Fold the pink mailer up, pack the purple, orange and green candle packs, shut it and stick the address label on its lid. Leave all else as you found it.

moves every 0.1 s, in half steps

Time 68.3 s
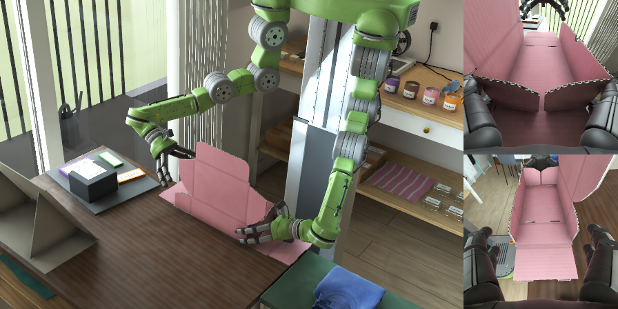C531 R473754637568551448439500421126t518417642i518581643m482581642r482419642e499700698 L532766588426535557561500579126t518582637i518415639m482421642r482583640e604710617

R501522496493500494500
R501522496495500495500t500501501i500500499m500499500r500501500
R501520496495500495500t500496496i500505496m500505496r500495496
R503520497494500492500t500493494i500508494m500508494r500492494 Lt500488505i500525510
R505520495495502495500
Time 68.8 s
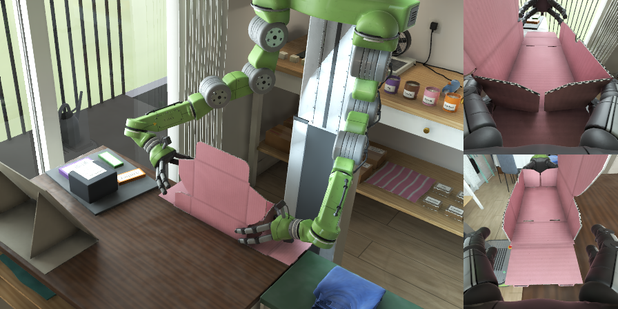C531 R473759635571544445439500421126t518414639i518586639m482586639r482414639e495704696 L532766588426535557561500579126t518582637i518416639m482421642r482582640e604710617

R508520492495502495500
R513518489 Li500524510m500545508r500446510
R516516488497500497500t500499500
R515512492
R512508495498500499500
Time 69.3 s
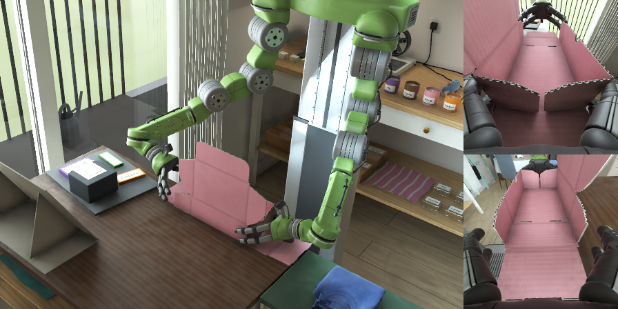C531 R476764632572540444439500421126t518409636i518590636m482591636r482410636e495707695 L532766588426535557561500579126t518582637i518415639m482421642r482582640e604710617

R507504498
hold
Li500524510r500445509
hold
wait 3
R504500499e502508499 Li500523510r500444509e499498498
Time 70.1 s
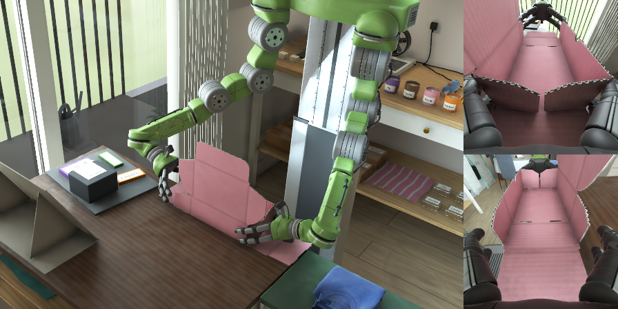C531 R476765632572539443439500421126t518409636i518590636m482591636r482410636e495707695 L532766588426535557561500579126t518582637i518415639m482421641r482582640e604710617

Re502508499
hold
hold
R502498501
R510498494
R518498488
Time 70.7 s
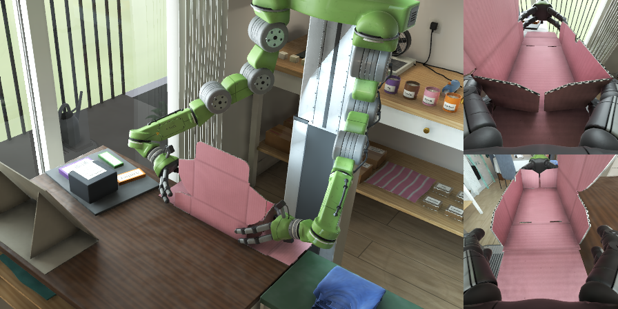C531 R477765631572539444439500421126t518409636i518590636m482591636r482410636e496708695 L532766588426535557561500579126t518582637i518414639m482421641r482582640e604710617

R526500482 Lt500489505i500522510r500443509
R529500479t500503502i500497502m500498502r500502502 L501502502
R523500484t500509506i500491506m500492506r500508506
R513498491t500512508i500488508m500488508r500512508 Lm500546508
Rt500511507i500489507m500487508r500513508 Li500523510
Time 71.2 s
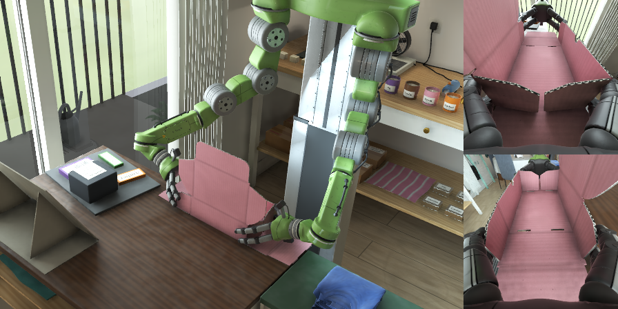C531 R483765627572540444439500421126t518417641i518584640m482585640r482416641e501710694 L532766588426535557561500579126t518582637i518414638m482421641r482582640e604710617

Rt500497498i500499501m500488506r500513506
R501498502i500504497m500489504r500512504 Lt500490505
R501498502m500490503r500503501 Lr500442509
Rt500512505i500482507m500487504r500513504
R499498502t500526509i500461511m500468506r500533506 Li500522510
